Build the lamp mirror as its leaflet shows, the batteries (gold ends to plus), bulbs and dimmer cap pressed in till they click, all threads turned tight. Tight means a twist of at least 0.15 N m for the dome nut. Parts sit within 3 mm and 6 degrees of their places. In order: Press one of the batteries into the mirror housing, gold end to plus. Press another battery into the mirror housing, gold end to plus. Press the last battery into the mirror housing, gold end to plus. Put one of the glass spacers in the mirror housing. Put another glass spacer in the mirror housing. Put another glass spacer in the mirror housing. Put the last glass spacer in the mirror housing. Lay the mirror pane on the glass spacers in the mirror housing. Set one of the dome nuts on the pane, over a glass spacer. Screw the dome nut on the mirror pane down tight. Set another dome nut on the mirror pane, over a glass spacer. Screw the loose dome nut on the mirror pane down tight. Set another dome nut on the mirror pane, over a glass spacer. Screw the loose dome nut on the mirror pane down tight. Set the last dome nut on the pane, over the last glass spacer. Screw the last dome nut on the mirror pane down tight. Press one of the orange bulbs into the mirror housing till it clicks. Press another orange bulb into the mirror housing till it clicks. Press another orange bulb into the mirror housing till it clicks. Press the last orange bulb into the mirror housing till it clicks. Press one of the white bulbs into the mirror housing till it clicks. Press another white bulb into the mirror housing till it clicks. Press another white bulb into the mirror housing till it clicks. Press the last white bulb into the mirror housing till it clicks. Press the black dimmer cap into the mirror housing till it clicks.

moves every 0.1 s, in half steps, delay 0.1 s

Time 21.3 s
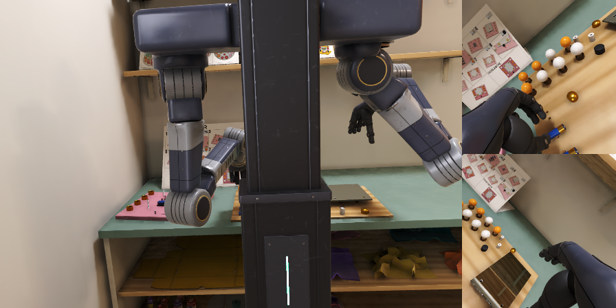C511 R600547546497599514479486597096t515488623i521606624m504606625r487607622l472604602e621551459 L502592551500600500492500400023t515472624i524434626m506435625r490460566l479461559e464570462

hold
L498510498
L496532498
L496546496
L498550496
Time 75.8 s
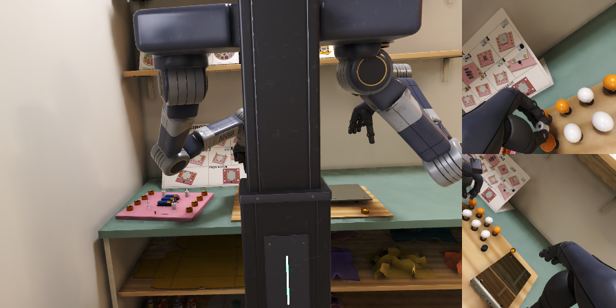C511 R600547546497599514479486597096t515488623i521606624m504606625r487607622l472604602e621552458 L505582588501600500511500401006t514465624i524445626m506442625r490458556l478459551e446550518

L391502473500466502500e464524447
L391502473500466502500e468522447
L391502473498466500500e474520446
L393502473498468500500e478518448
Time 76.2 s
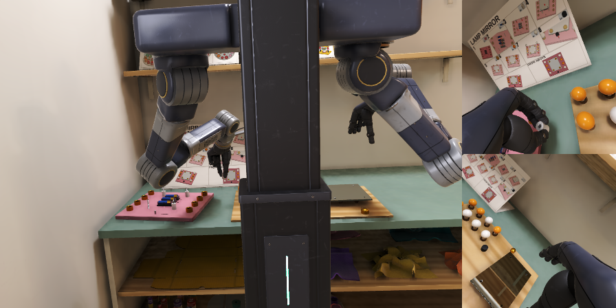C511 R600547546497599514479486597096t515488623i521606624m504606625r487607622l472604602e621552458 L481582582500600501536501407006t514465624i524446626m506442625r490458556l478458551e438555505

L393502473498468500500e483516450
L393500473498466502500e487514451
L393500473500466502500e489510455
L393500473500468500500e490508459
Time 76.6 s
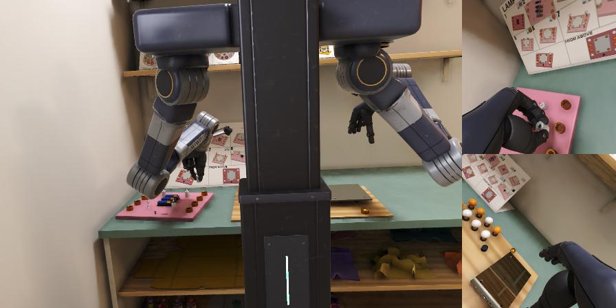C511 R600547547497599514479486597096t515488623i521606624m504606625r487607622l472604602e621552458 L454583576500600500561500421006t514465624i524446626m506443625r490458556l478458551e433560491

L393500473500468500500e490506465
L393500475500468500500
L393500475500466500500
L395504473498466502500
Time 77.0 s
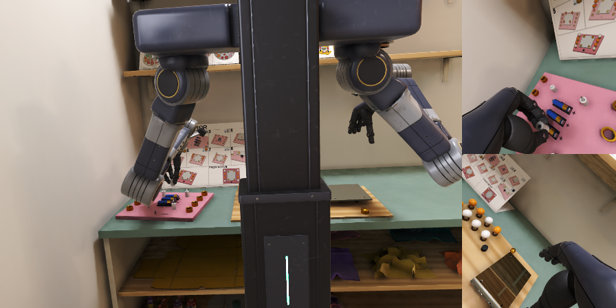C511 R600547546497599514479486597096t515488623i521606624m504606625r487607622l472604602e621552459 L431583570501600501579500438006t514465624i524446626m506443625r490458556l478458551e432561483

L399512474498470502500e490498481
L423524480500480500500e494500481
L450534487500488500500
L479524494
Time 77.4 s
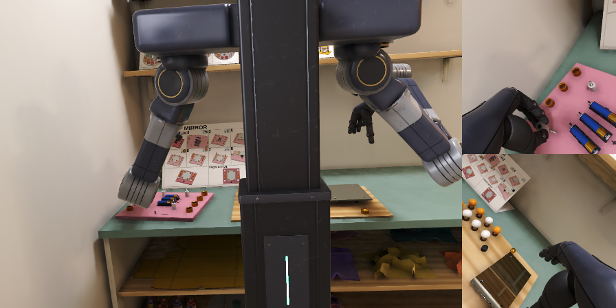C511 R600547547497599514479486597096t515488623i521606624m504606625r487607622l472604602e621552459 L414587566501600500587499451006t514465624i524446626m506443625r490458556l478458551e431561479

L496506498
L500500498
Lt504486496i497511496m500505498r500499500
L500500498
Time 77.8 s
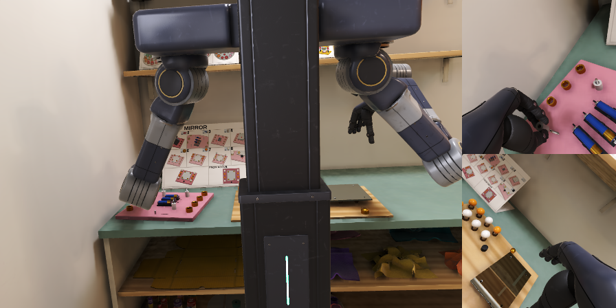C511 R600547547497599514479486597096t515488623i521606624m504606625r487607622l472604602e621552459 L413589566500600500588500453006t514465624i524446626m506442625r490458556l478458551e431562478

L504510498504500502500
L506520499506500503500
L506522499504500502500
L502522498
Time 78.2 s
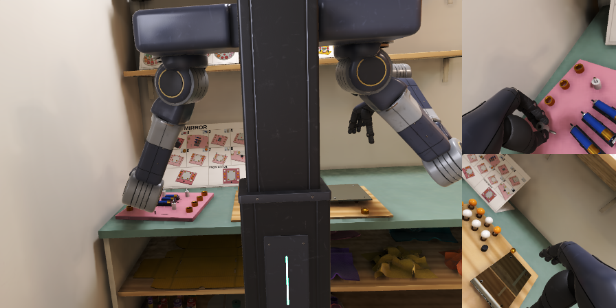C511 R600547546497599514479486597096t515488623i521606624m504606625r487607622l472604602e621552459 L413592566499600502588502453006t515465625i524446626m506443625r490457556l478458551e434563476

L500528498
L500532498
L500530498
L500524498
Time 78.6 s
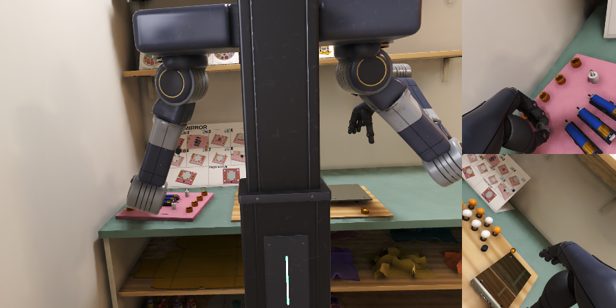C511 R600547547497599514479486597096t515488623i521606624m504606625r487607622l472604602e621552459 L414598566499600503588502453006t515465625i524446626m506443625r490457556l478458551e436565475

L500516498
L500508498
hold
L500500498e494496501
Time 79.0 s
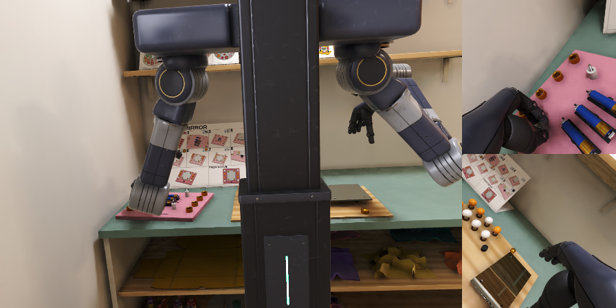C511 R600547547497599514479486597096t515488623i521606624m504606625r487607622l472604602e621552459 L414602566499600503588502453006t515465625i524446626m506443625r490457556l478458551e438566474

hold
hold
hold
hold
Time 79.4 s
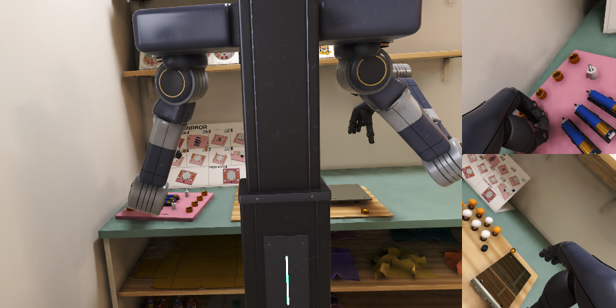C511 R600547546497599514479486597096t515488623i521606624m504606625r487607622l472604602e621552458 L414602566499600503588502453006t515465625i524446626m506443625r490457556l478458551e437565474

L502500500
hold
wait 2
Rr500499500
Ri501500500m501500500r500480501l501492504
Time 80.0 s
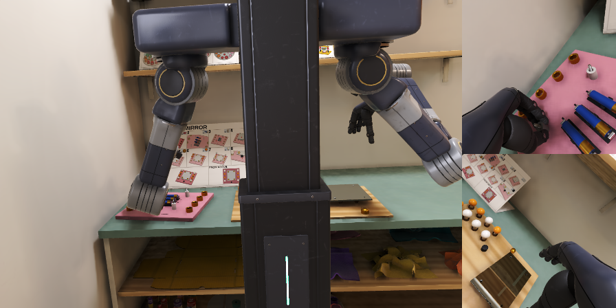C511 R600547546497599514479486597096t515488623i521606624m504606625r487607622l472604602e621552459 L414602566499600503588502453006t515465625i524446626m506443625r490457556l478458551e437565474

Ri502500500m502500500r501448487l503463506
Rr502437457l507439486
Ri502500500r502456447l507444457
Rr502484459l505472452
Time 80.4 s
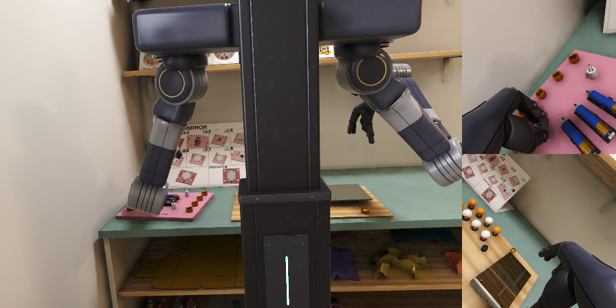C511 R600547546497599514479486597096t515488623i523605624m506606625r489546596l475553601e621552459 L414602566499600503588502453006t515465625i524446626m506443625r490457556l478458551e437565474

Rr501498486l501496470
Rr500500498l500501493
R502502500t500504501i500493501m500496500r500500497l500500498 Lt503489497i498509497m500503499
R511512505500504504500t500512501i500485501m500488500 L502502498t501496499i499503499m500501500
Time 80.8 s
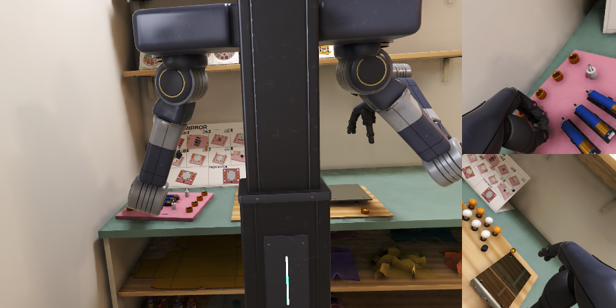C511 R600547547497599514479486597096t515488623i524605624m506606625r490540570l479539562e621552459 L414602566499600503588502453006t515465625i524446626m506442625r490457556l478458551e437565474

R519526512501508510500t500511501i500486501m500488500 Lt500501500i500499500m500499500
R526548515500514518500t500513500i500489500m500488500 L502500498t500502500i500498500m500498500
R528568515501520524500t500512500i500489500m500488500 L500498500t500504500i500497500m500497500
R530578515503524526500t500513500i500489500m500488500 L500494500t500504500i500496500m500496500
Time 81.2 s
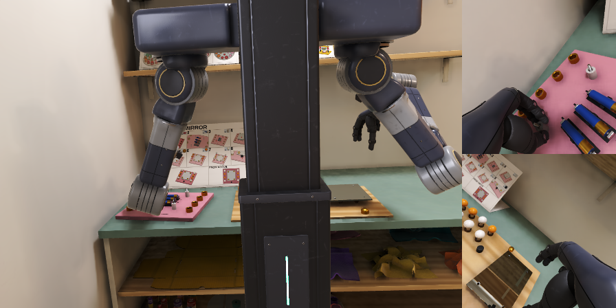C511 R604555550488598514489484598073t515502624i524589626m506592625r490540566l479539560e616555457 L414602566499600503588502453010t514467625i524444626m506440625r490457556l478458551e438565474

R528578515503524528500t500514500i500489500m500488500e416546501 L500486498i500493500r500501502l500501501
R528576513501524528500t500511500i500495500m500488500e411542515 L506460497500502500500t501509499i500487499m500489499r500501504l501503503
R528578513501524526500t500503500i500495500m501495500e420534520 L518438496500506500500t501511500i500485500m500488500l501502505
R528580513501522526500t500502500m501495500e435522517 L548440497500512498500i500489500r500501507
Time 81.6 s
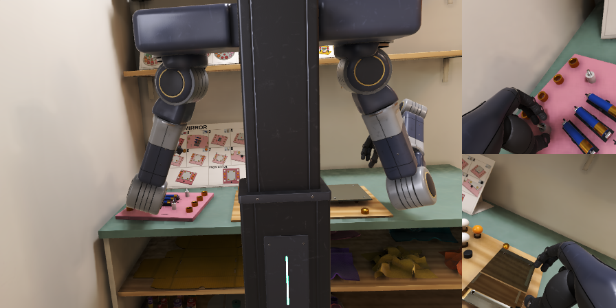C511 R611575554469593520513484598044t515517624i524577626m506576625r490540566l479539560e593567457 L416594566499600503587502451030t515475624i524431626m506430625r490459559l479461554e436564475

R526578513501522526500t500501500m500498500l500500499 L580456498498516496500m501496500r500501505l500500502
R523568512502516518500t501512498i499494499m500493498r500501498l500501498 L598476498498520496500t500502500i500499499r500501505l500500503e507502513
R521556510501508508500t500502500i500498500m500498500r500501500l501500500 L602492497498520498500r500500502l500500503e511504513
R513532505500504502500i500501500m500501500 L602498495498518498500e512504515
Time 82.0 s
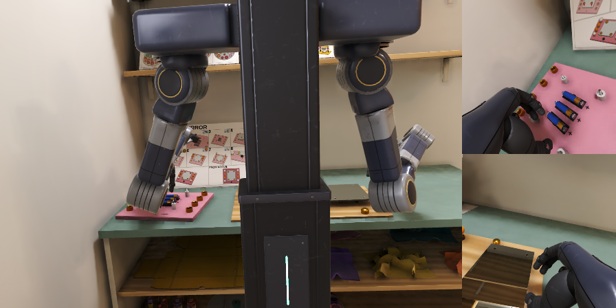C511 R615589557458588524526486596035t516522624i523572625m506572624r490540565l478539559e588569459 L433588566502600502580500440040t515480625i524426625m506426625r490460565l478461557e437564477

Rr500500501l500500501 L604498497498520496500r500500501l500500502e512502521
Ri500502500 L604500497498520496500e511500525
L602500497498520496500e509496531
L602500497498520496500e508494537
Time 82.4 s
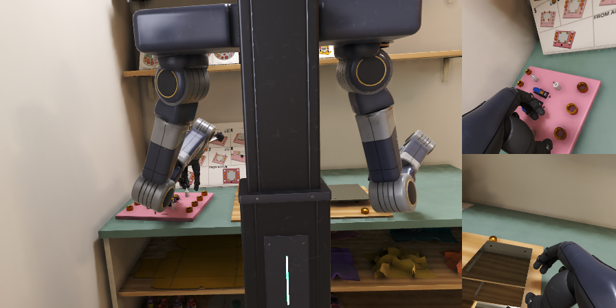C511 R616592557458587525527486595040t515519624i524575626m506574625r490541566l478539560e588569459 L456588566503600500571497429040t515481625i524426625m507426625r490460566l478461559e439565481

L604500497498520496500e509494543
L602500497498520496500e513492549
L602498497498518496500e518490552
L602498497498518496500e522486554
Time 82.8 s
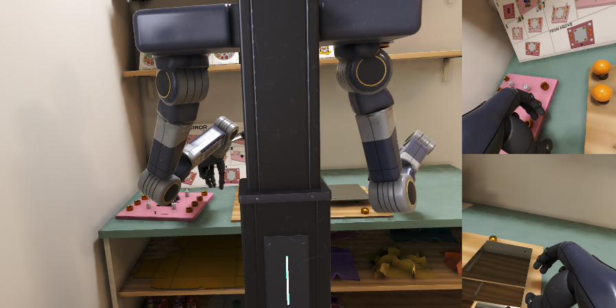C511 R616592557458588525527486595040t515519624i524574625m506574625r490541566l478539560e588569459 L480588566505600497559495419040t515481625i524426625m507426625r490460566l478461559e442564490

L602500497500520496500e526484556
L602500497500520496500e530484555
L602498497497520494500e538482554
L602498497497520494500e544480552
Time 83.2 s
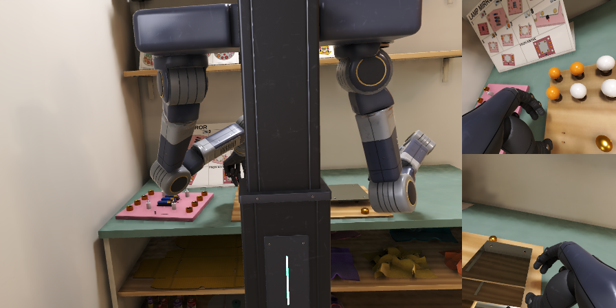C511 R616591557458588525527486595040t515519624i524574625m506574625r490541566l478539560e588569459 L506588565507600494545492411040t515481625i524426625m507426625r490460566l478461559e450559506

L602500497500520496500e549478549
L602500497500520496500e553476547
L602498497498520496500e557474544
L602498497498520496500e562472538
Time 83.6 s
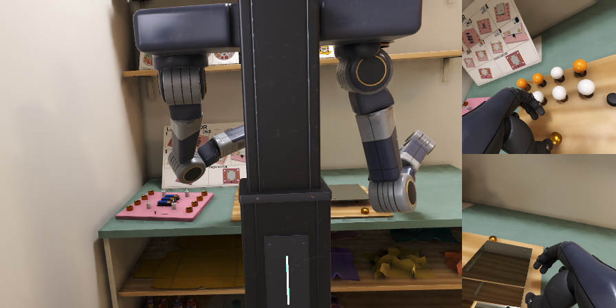C511 R616592557458588525527486595040t515519624i524574625m506574625r490541566l478539560e588569459 L526588565508599492532490406040t515481625i524426625m507426625r490460566l478461559e458555514

L602498497500520496500e564472534
L602498497499518494500e565470527
L602498497498518496500e569468523
L600500498500520496500e572466517
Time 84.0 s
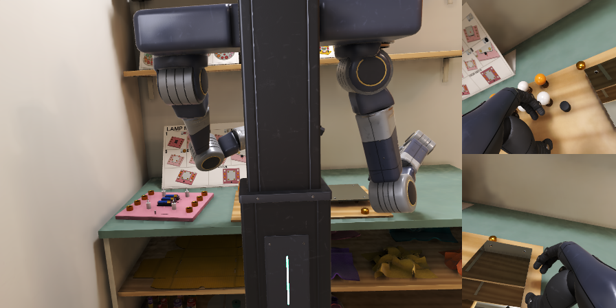C511 R616591557458588525527486595040t515519624i524574625m506574625r490541566l478539560e588569459 L549588565509599489518487402040t515481625i524426625m507426625r490460566l478461559e473549522

L598504498500520496500e569466509
L578510498500512496500
L554516498500506498500
L526512499
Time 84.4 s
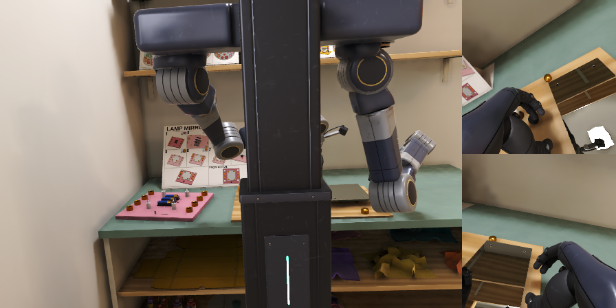C511 R616592557458588525527486595040t515519624i524574625m506574625r490541566l478539560e588569459 L570591565509599486506486401040t515481625i524426625m507426625r490460566l478461559e491541524

L504502500502500498500
hold
hold
hold
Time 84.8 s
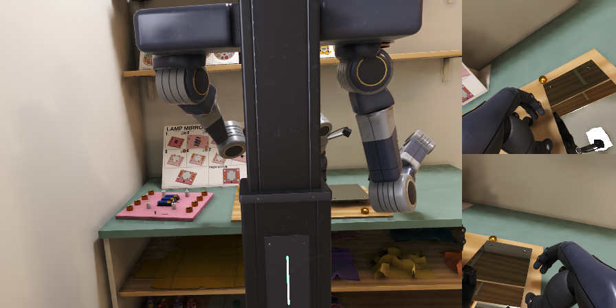C511 R616591557458588525527486595040t515519624i524574625m506574625r490541566l478539560e587569459 L571591565509599487506486401040t515481625i524426625m507426625r490460566l478461559e491541524

hold
hold
hold
L496498498
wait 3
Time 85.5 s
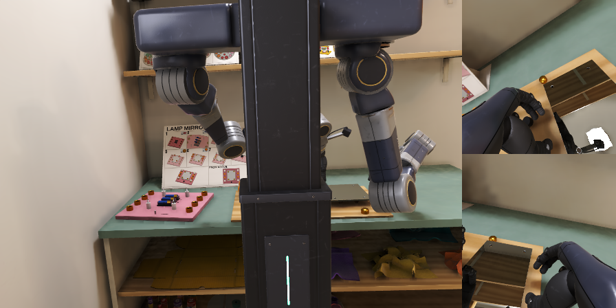C511 R616592557458588525527486595040t515519624i524574625m506574625r490541566l478539560e588569459 L571591565509599487506486401040t515481625i524426625m507426625r490460566l478461559e491541524

R498514500 L496522498
R496532500 L494548501
R496540500 L496556498
R498540498 L498546498
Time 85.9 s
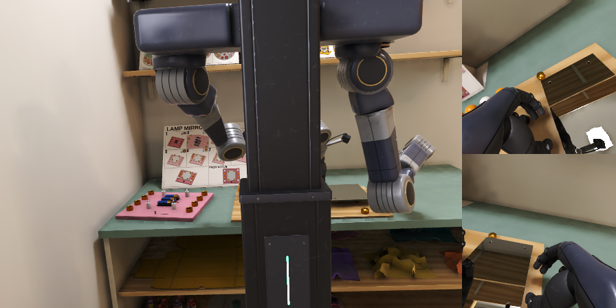C511 R616596558458587525527486595040t515519624i524574625m506574625r490541566l478539560e587569459 L570598565509599487506486401040t515481625i524426625m507426625r490460566l478461559e491542522

R498536498 L498526498
R496528498 L500508498
R492514499 L504498498
R488502499 L510496497
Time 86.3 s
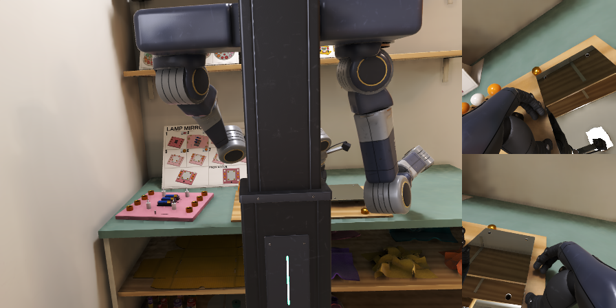C511 R615604558458587525527486595040t515519624i524574625m506574625r490541566l478539560e585569459 L571603565509599487506486401040t515481625i524426625m507426625r490460566l478461559e491544521

R486498499 L512498497
R486498499 L510498497
R488498499 L508498497
R490498499 L508496497
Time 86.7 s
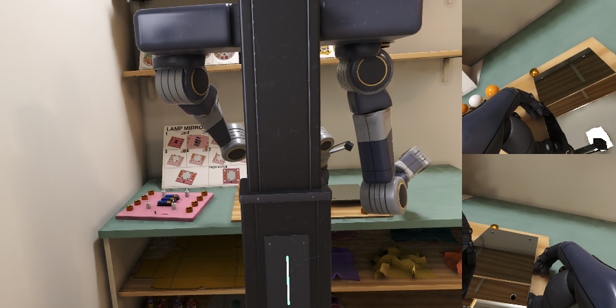C511 R613604558459588525527486595040t514519624i523574625m506574625r490541566l478539560e582570459 L573603565509599487506486401040t514480624i524426625m507426625r490460566l478461559e494543521

R490492499i501500500 L506490497
R488480499 L504478498t503501500i500500501
R484456502 L498454498
R474436505t502499500 L488432501500502498500t504501500i501500501e482486522
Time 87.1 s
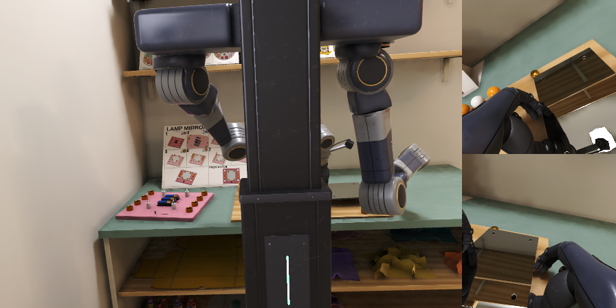C511 R613601558459588525528486595040t514520624i523575625m506574625r490541566l478539560e582570459 L573600565509599487507486401040t513480624i523425626m507426625r490460566l478461559e494542521

R449436511i502499500 L463432512
R424448520500500502500t503499500 L438444521500504498500t505501500
R408464526 L422462526i501500499
R400476529500500500500i502499500 L417476529500504500500t506501500
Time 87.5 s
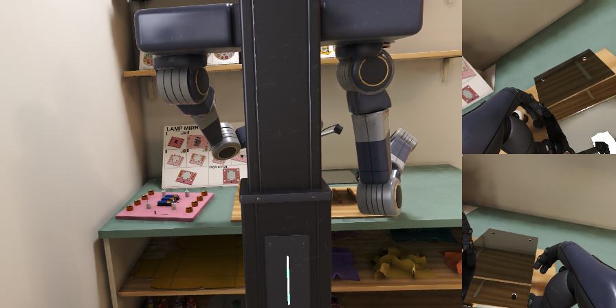C511 R603589561459588525529486595040t515519624i523574625m506574625r490541566l478539560e580570460 L563588569509599487505486401040t513480624i523425626m507426625r490460566l478461559e486542525

R398486529500500500500 L417484529500504500500i501501499
R398492529500500502500i502499500 L417490529t506502501e432512499
R398496527500500502500 L417494529500504498500i502500500
R398498527502500502500t502500501 L415498529t506502501i502500500
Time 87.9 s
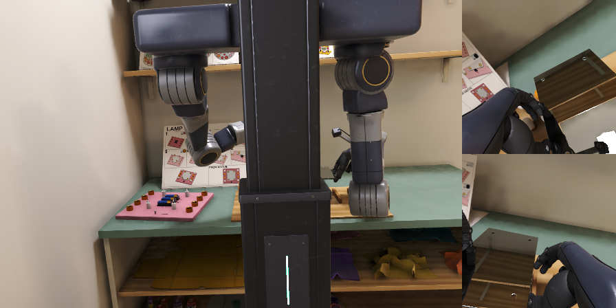C511 R581586569460588526531486594040t515519624i524574625m506574625r490541566l478539560e573571460 L541585577509599486503486401040t514481624i523426625m507426625r490460566l478461559e466547524

R396498529502500502500i502499500 L415496529500504500500t507501500
R396498529500500502500e539498512 L417496529
R398498527500500502500e555496522 L417498529502504498500t506501500
R398500525 L416498527
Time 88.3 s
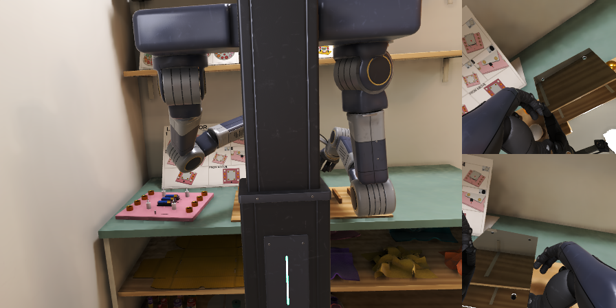C511 R561586575460588527533486594040t515519625i524575625m506574625r490541566l478539560e579570462 L521585584509599486501486401040t515481624i524426625m507426625r490460566l478461559e454550520

R396498521502500500500 L416496523500504500500e450502483
R393498519502502500500 L416498519500504500500e452500483
R393498513t502499499 L413498517t506501501i501500501
R394498509500500502500 L413498511500504498500
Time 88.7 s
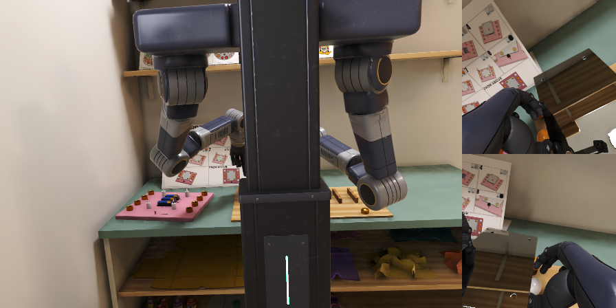C511 R544587579461588528534486593040t515519625i524575625m506574625r490541566l478539560e586569470 L503585589508599486500486401040t515481624i524426625m507426625r490460566l478461559e446550517

R394498505i501498500 L414498505
R394496501502500502500 L414498503500504500500i500499500
R393496495502500502500e485482572 L415498497t506500500e461502470
R394498491e477478571 L415498493500504498500
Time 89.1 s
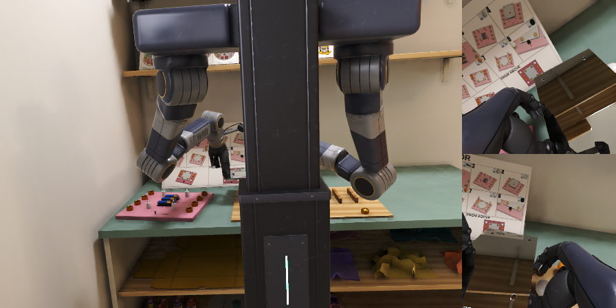C511 R523587581462588528536486592040t515519624i524574625m506574625r490541566l478539560e586566484 L483585591508599486498486401041t515481625i524426626m507426625r490460566l478461559e437552510

R396498485500500502500t503499501e465478566 L414498489500504498500
R395496481e454478561 L416498485502504500500
R397496479502500502500e448478558 L416496483502504500500i501500499
R397496477502500502500e441474552 L418496480
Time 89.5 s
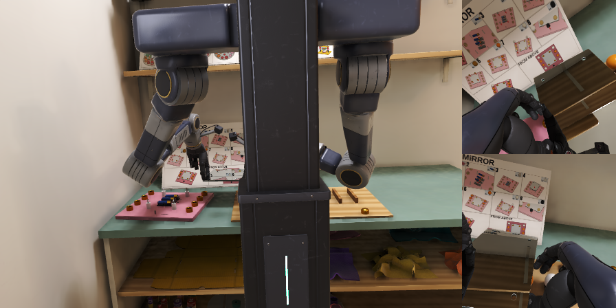C511 R502587578462588529538486592040t515519624i524574625m506574625r490541566l478539560e579562498 L462585589507599486496486401040t515481625i523425626m507426625r490460566l478461559e429553502

R397496477500500502500 L418498480500504498500
R399496476500500502500t503500500 L417500478i501500500
R399496476 L417500478
R399494476502500502500 L417498478500504500500t507501499
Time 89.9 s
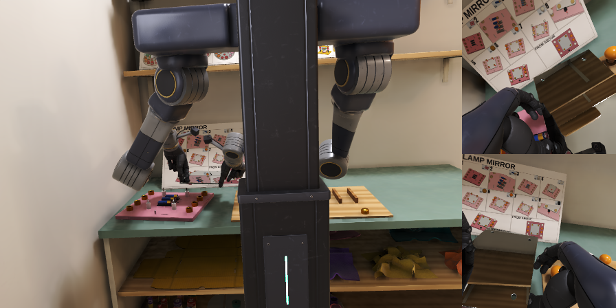C511 R481587574463588530540486591040t515519625i524574625m506574625r490541566l478539560e566557507 L442585586508599486494487401040t515480625i524425625m507426625r490460566l478461559e424553494

R399496476 L420500480
R397498477500500502500e407456516 L418502480e474486485
R399500476500500502500e402452506 L418506480500504500500t507501500
R403504478500500502500e403452492 L421512480t504501500
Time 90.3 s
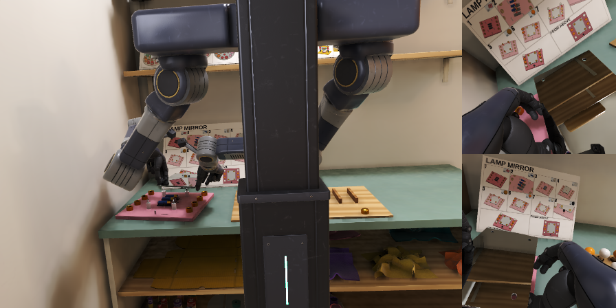C511 R461588569463588530541486590040t515519624i524574626m506574625r490541566l478539560e547549511 L421586582507599486492487401040t515481623i524425625m507426625r490460566l478461559e419551489

R422516482 L440522484t501496500i500502500m500502500r500500499l501500499
R444524486 L463530488t501491500i500504500m500504499r500500497l501500497
R469514491i502498499 L487520491t502489499i500505500m500505499
R487500495 L504506496t503493499m500503499r500500497
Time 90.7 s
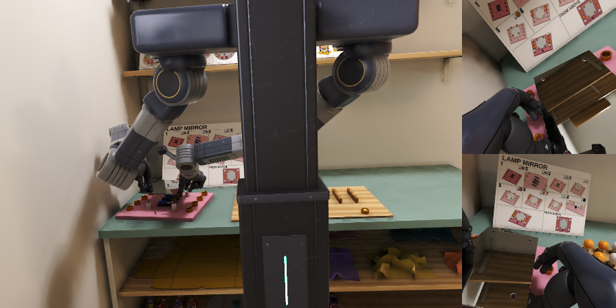C511 R447594566464588531542486590040t516519624i524574625m506574625r490541566l478539560e530541507 L408591579507599486491487401032t513475623i523426625m507429624r490460564l479461557e417550487

Lt502498500i500503499m499500500r500500497l501500498
R494494497502498502500i501500500 Lt502502501m500498501l500500498
R494494497t501500500 Lt502504501i501501500m500497501r500500497
Ri501500501 Lr500499498l500499499
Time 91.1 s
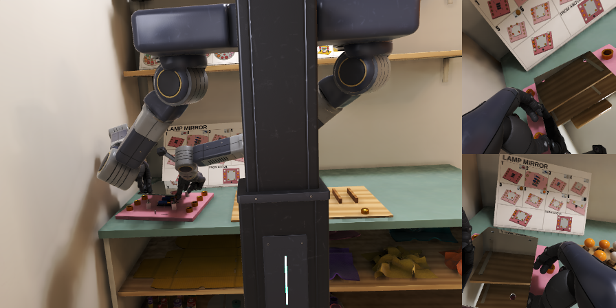C511 R447594566464588531542486590040t516519624i524573625m506574625r490541566l478539560e529541507 L408591579507599486491487401031t513474623i522427625m506429625r490460561l479461555e417550487

L510502495500502498500t502504500i501500500m500498500r500499500l500499500
R498502500504496498500t501500500i501500501 L512512495502502496500r500499501l500500501
R498510502506496495500t500501500i501501500 L512522495503500492500t502504501i501499500r500500502l500500502
R498514500506496495500 L512524495503498492500r500500502l500501502
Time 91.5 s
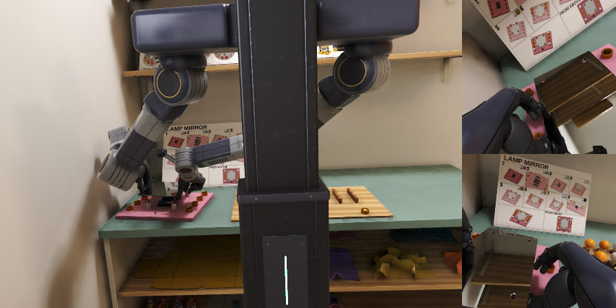C511 R447595566465588532541484590040t516519624i524573625m506574625r490541566l478539560e529541507 L408593579508599487491488401034t513476623i522427625m506427625r490459561l478460555e417551486

R498512500504496498500 L512522495504500496500r500500502l501500502
R496510498t501500500 L510518495
R496508498 L510516497r500500501
R496508498i502501501 L510514497l500500501
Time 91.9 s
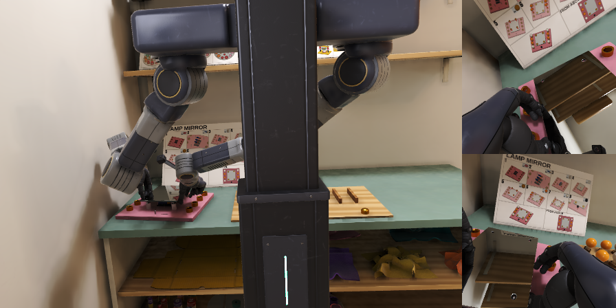C511 R447599567467588533540481590040t515520624i523574625m506574625r490541566l478539560e528541505 L408598579511599489492490401036t513477624i522426625m506427625r490459563l479460557e419553485

R496508498 L510512497m500499500r500501501
R494504497 L510510497
R494502497t501499500i502501500 L510508497t502502500
hold
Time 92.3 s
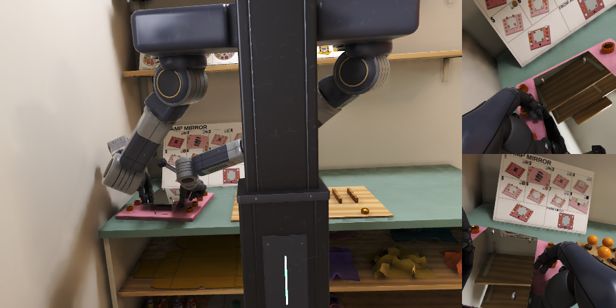C511 R447602567467588533540481590040t515520624i524575626m506574625r490541566l478539560e527541504 L408601579511599489492490401037t513477624i522426625m506426625r490460564l479460558e420553485

hold
hold
R502494498t501493500i502506500m500505500 L502502498t502503500i501499500
R508494495t501492500i502507500 L496502498t502505500i502497500m500498500r500500501l500501501
R512492497t501492500i501507500 L492498501t502507500i501495500m500496500
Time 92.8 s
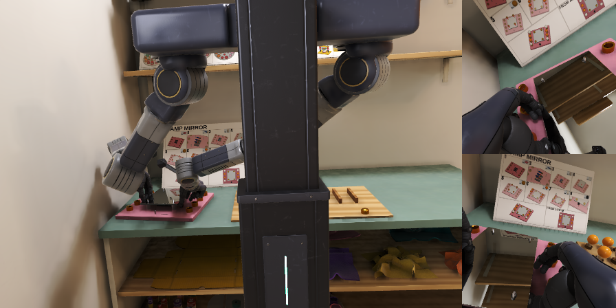C511 R448602566466588533540482590045t515517624i525577626m506577625r490541566l478539560e528542505 L408601579512599489492490401038t514479624i523426625m506426625r490460564l479460558e420553486

R518488496t500497500 L492488501t501498500i501503500m500503500r500500502
R532470495502498498500t499501500i499499500 L500462498502498500500t501493500i500504500m500503500r500500501
R548450493500496496500i498497500 L515438494t500497500i500503500m500503500l500500501
R573448488499494494500e587532523 L545434489502498502500t500498500i500501500m500501500
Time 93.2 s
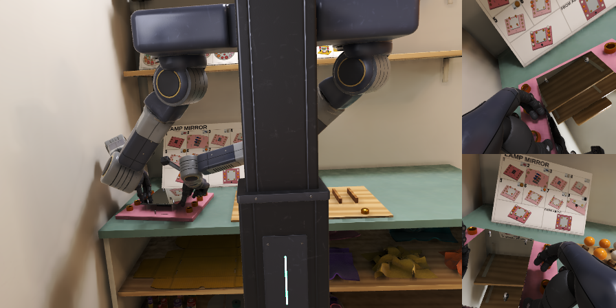C511 R451598566466588533538481590054t516512624i525582626m506579625r490541566l478539560e534545507 L407598580512599489492490401038t515480624i524427625m506427625r490460566l478461559e419552486

R595456486499490492500t500501500 L575446486502496504500t500494499i499504499m500504499r500500498l501499499e510512483
R603464485497488490500t500501500 L595468482500496504500t500499500i500501500m500501500r499500500l501500500e522522482
R603466485497490490500 L603486481502496504500t500494500i500503500m500503500r500500499l500500499e533528485
R603468485499490490500 L603496481502496502500t500501500i500499500m500500501r500500501l500500501
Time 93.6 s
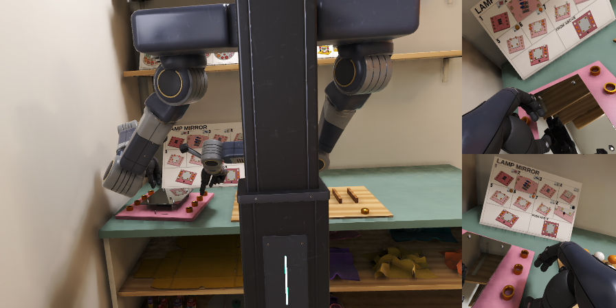C511 R470588563469590530531480593051t515514624i524579626m506579625r490541566l478539560e555553509 L421587577510599491495492401030t515475623i523430625m506429624r490460565l479461559e422555482

R603466485499488490500 L601498481502496502500t500503501m500500501
R605466485497488490500 L603500481502496504500i500499500
R605468485497490490500e573524448 L605500483502496504500m500499500
R605468485499490490500e565520445 L605498483502496502500t500501500
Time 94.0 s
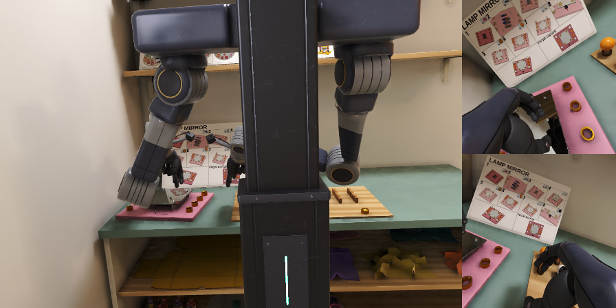C511 R493581560473593526522480595050t515514624i524579626m506579625r490541566l478539560e574561501 L443586574508599494498494400033t515477624i523429625m506429626r490460566l479461560e432562479

R603468485499490490500e556520436 L603498481502496502500
R603468485497488488500e545518431 L603500481502496504500
R603468485497488488500e535514428 L603498481502496504500
R603468485497490490500e529510431 L603498481502496504500
